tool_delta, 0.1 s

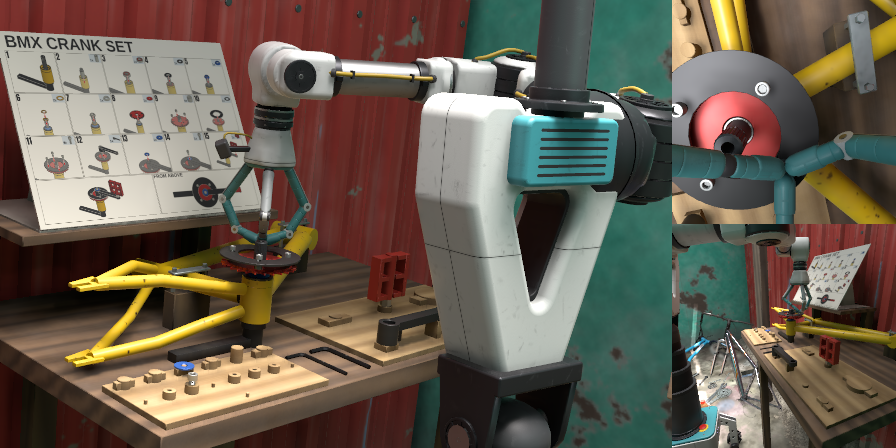R -74 404 1523, 0 100 0, -6 0 100, 2, tips 0 -6 166, 8 4 167, -7 5 167. Base. Camera 531, 2 22 98, 99 -11 0

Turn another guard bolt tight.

R500499501500500570498t500506497i491496495m508494495
